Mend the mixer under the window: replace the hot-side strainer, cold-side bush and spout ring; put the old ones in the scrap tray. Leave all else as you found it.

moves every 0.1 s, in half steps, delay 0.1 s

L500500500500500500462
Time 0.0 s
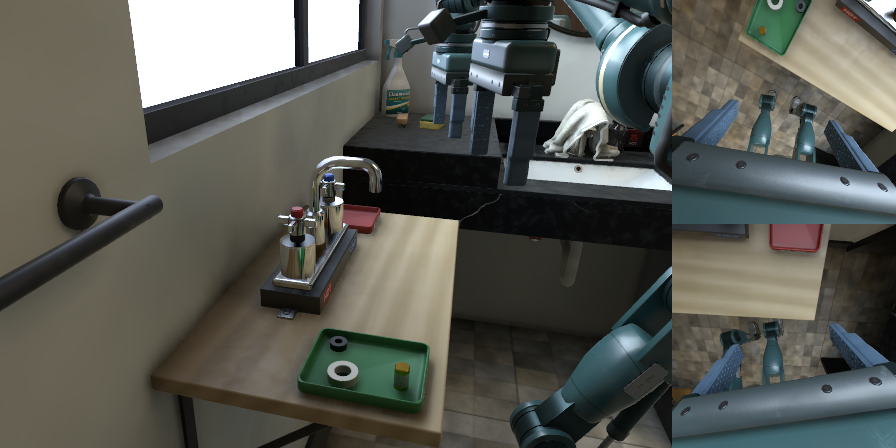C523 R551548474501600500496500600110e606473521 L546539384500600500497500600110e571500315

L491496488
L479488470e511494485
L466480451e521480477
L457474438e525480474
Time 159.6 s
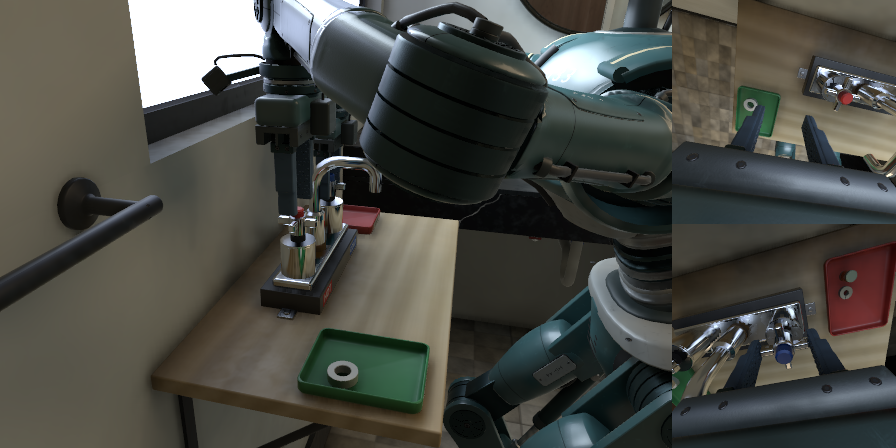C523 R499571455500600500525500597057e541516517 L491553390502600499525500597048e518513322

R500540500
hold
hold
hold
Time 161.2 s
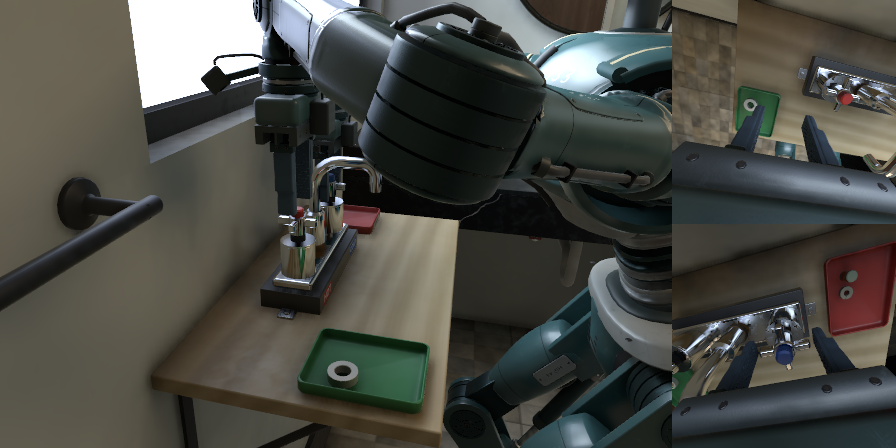C523 R499572455501600500525500597070e541517517 L491553390502600499525500597048e518513322

R500500500
R502478500
R502452500e503470495
R500424500e507456494
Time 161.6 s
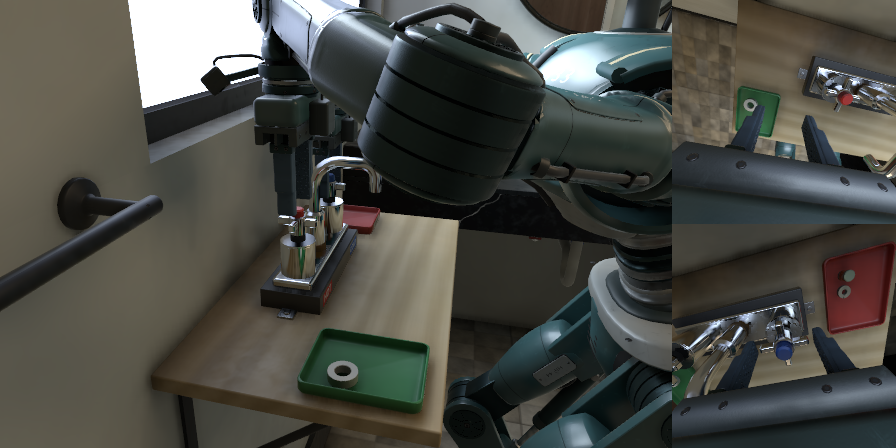C523 R499569455501600500525500597070e541516517 L491553390502600499525500597048e518513322

R500404498500498500468
R498398484
R494402464
R486418440
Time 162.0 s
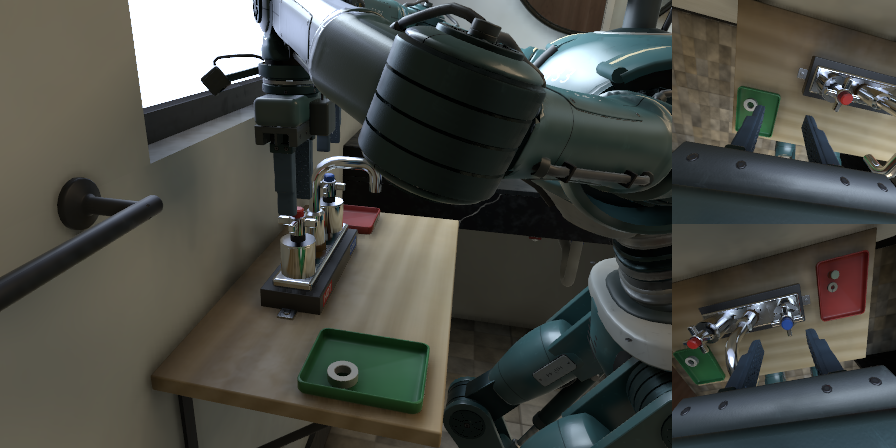C523 R499548452501600500524500597050e542506514 L491553390502600499525501597048e518513322

R480442425
R480484425
R485528438
R490570465
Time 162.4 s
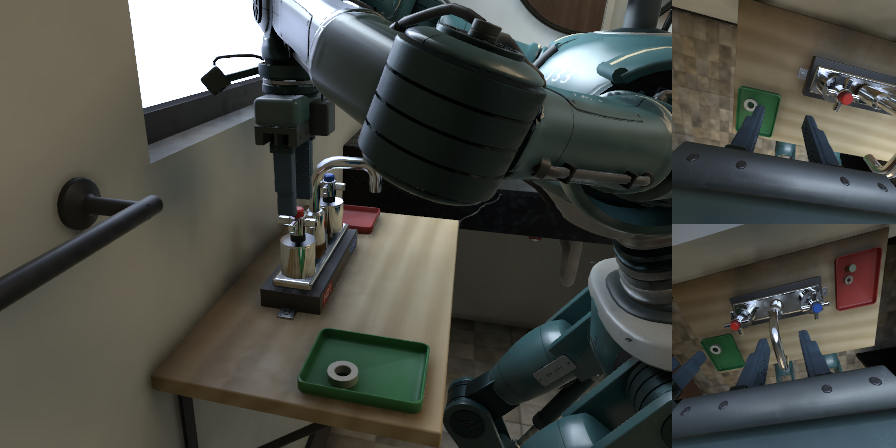C523 R495540437501600500524500597038e538500498 L491553390502600499525500597048e518513322

R495596489
R498596499
R500582500e493534512
R500564500e496524509
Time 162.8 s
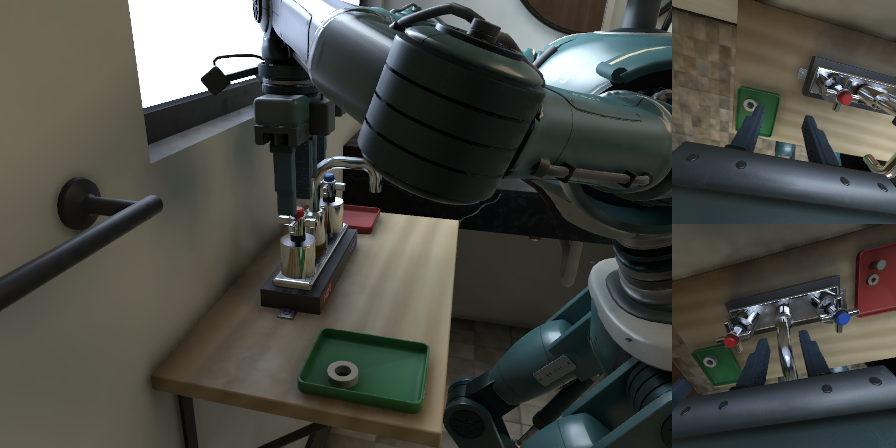C523 R494558434501600500524500597038e535508497 L491553390502600499525500597048e518513322

R500548500
R500526500
hold
hold
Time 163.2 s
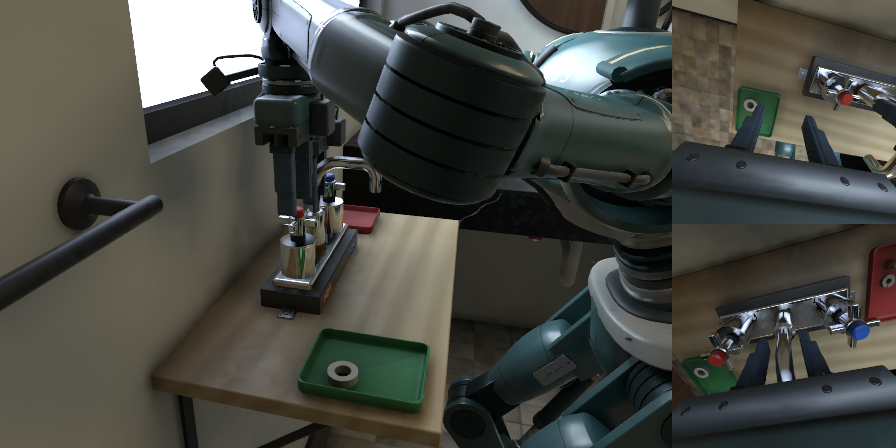C523 R494567434501600500524500597038e534513498 L491553390502600499525500597048e518513322

R500500500500500500462
hold
hold
hold
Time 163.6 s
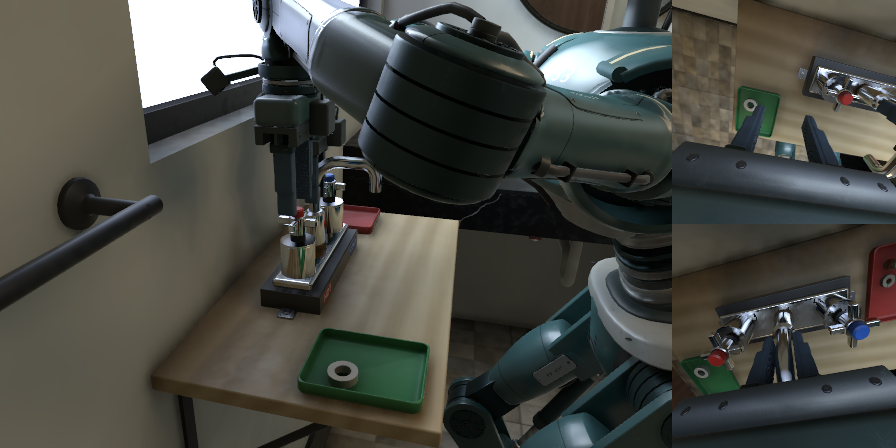C523 R494567434501600500524500597018e534513498 L491553390502600499525500597048e518513322

hold
hold
hold
hold
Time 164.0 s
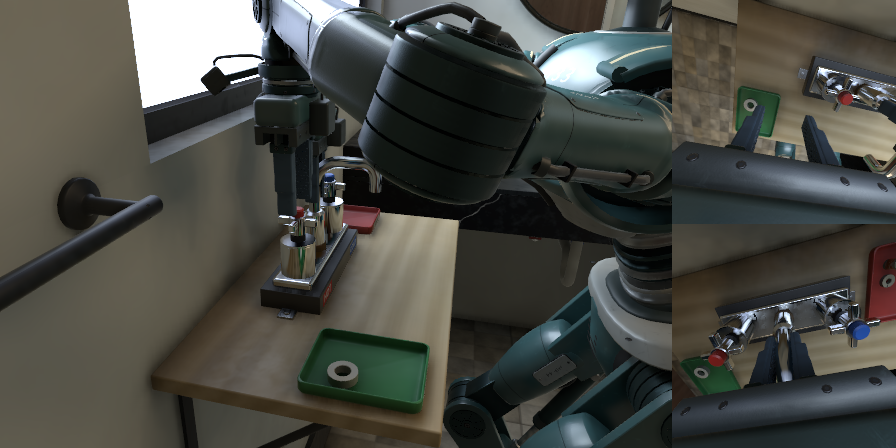C523 R494567434501600500524500597017e534513498 L491553390502600499525500597048e518513322

R500478500
R500456500
R500428500
R504428501
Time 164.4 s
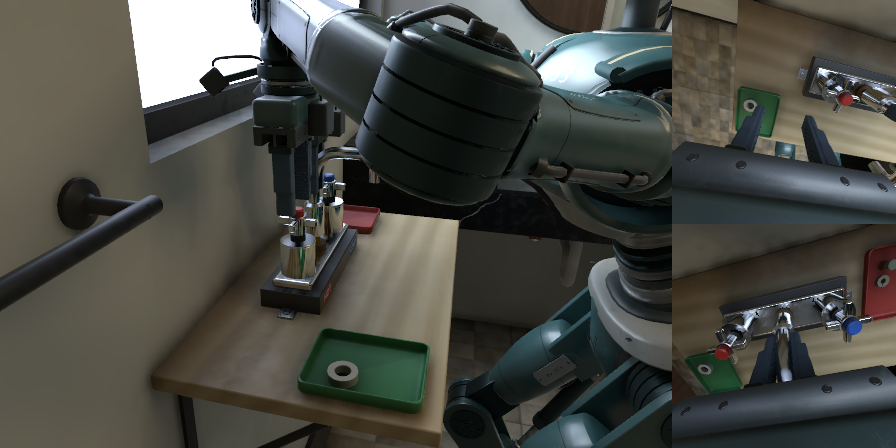C523 R494561434501600500524500597018e534511498 L491553390502600499525500597048e518513322

R505428503
R514428509
R540452521
R564484534 L501500504
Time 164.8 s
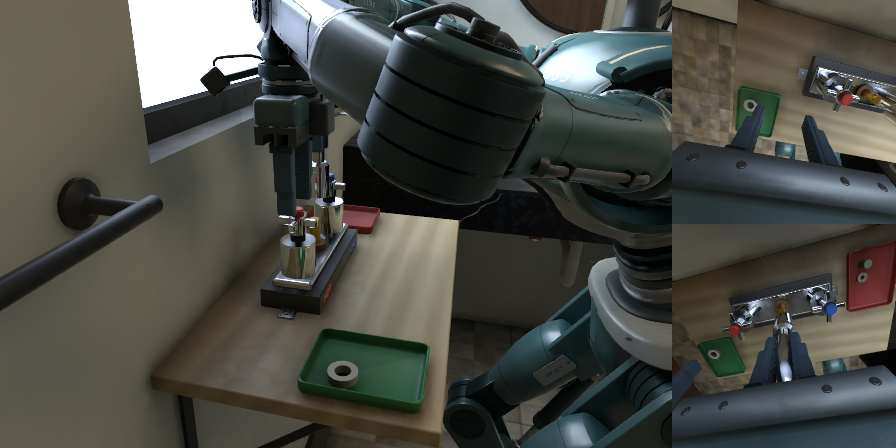C523 R496546436500600500524500597017e536503497 L491553390502600499525500597048e518513322

R578508545 L501500520
R586518550 L504500542
R590522551e536504576 L505500567e472482548
R590522551e539504571 L505500583
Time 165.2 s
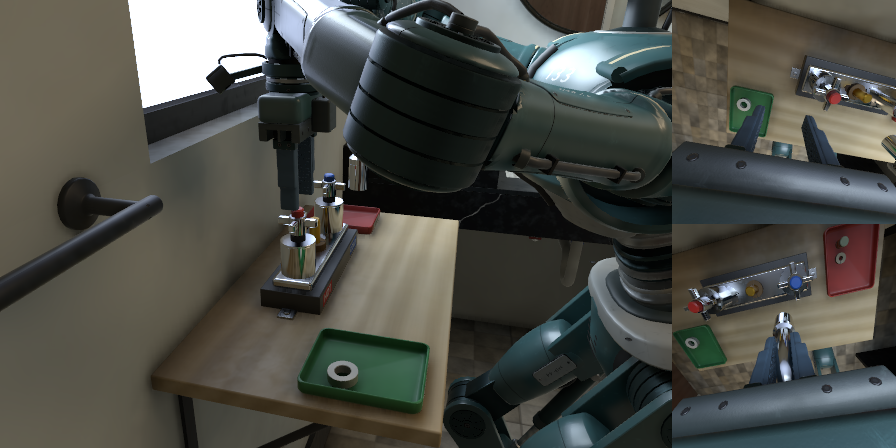C523 R514548445500600500524500597017e542503512 L491553396502600499525500597048e516512326

R590522551e543506568 L505498593
R590524551e544510564 L508500597
R587522547e545510559 L508500597
R580520543 L508506595
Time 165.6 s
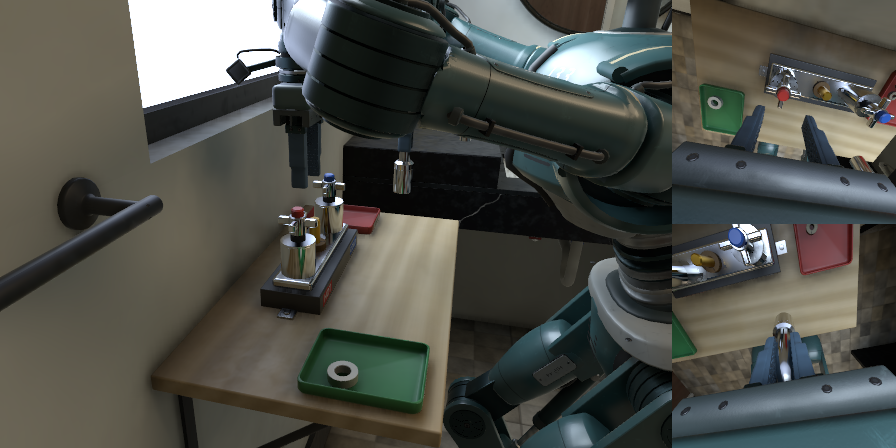C523 R533552456500600500524500597017e551504526 L493553417502600499525501597048e508508342

R562516535 L505526583
R542512523 L504548569
R521506511 L501566541
L500574516
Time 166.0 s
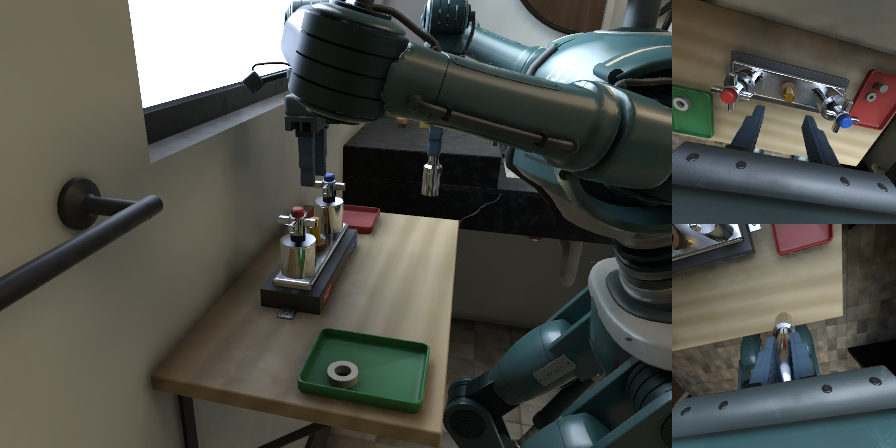C523 R545555462500600500524500597017e559506535 L494560433502600499525501597048e504509359

L499562504
L500542500
L500522500
hold
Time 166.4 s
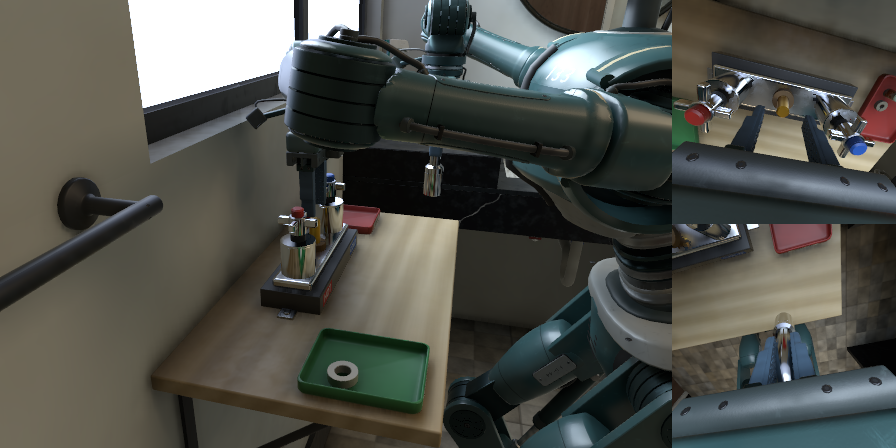C523 R545556462501600500524500597017e559506536 L494572434502600499525501597048e503515360

hold
hold
hold
hold
